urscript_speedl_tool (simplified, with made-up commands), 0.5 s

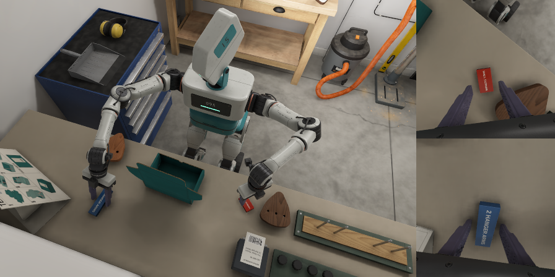R -444 1133 366, -16 92 -37, 92 0 -40, 64. L 205 1075 358, 0 100 0, 89 0 46, 60. Base. Camera 1151, 2 85 52, 100 -3 0

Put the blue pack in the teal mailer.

right: speedl(in_tool([-0.001, 0.000, 0.001, 0.00, 0.00, 0.00]), a=5)
right: rq_move(176)
left: speedl(in_tool([0.000, 0.000, 0.000, 0.00, 0.00, 0.00]), a=5)
left: rq_move(135)
set_base([0.000, 0.000, 0.000])
